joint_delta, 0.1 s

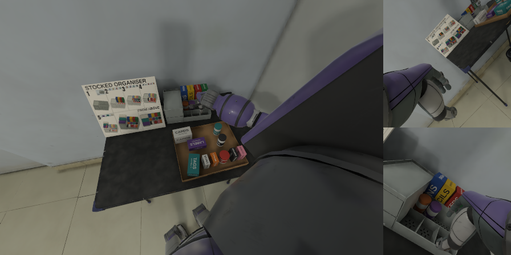R joints 19 44 -22 92 7 -55 57, 485 -388 864, 14 -8 -99, 88 -44 16, 36, tips 15 12 124, 15 82 125, 7 43 72, -10 41 62. L joints -32 20 52 104 90 -68 -86, 176 455 881, 27 3 -96, -81 54 -21, 40, tips 15 -19 124, 24 -74 125, 6 -75 125, -10 -40 66. Torso joints 532. Base. Head -35 55. Camera 72 -41 1417, 47 -33 -82, -57 -82 0

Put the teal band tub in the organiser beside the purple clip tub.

R409564532589538482531501t500500500i500500500m500500501r500499504 L500500501501500500501499t500500500i500500500m500500500r500500500 B500500500
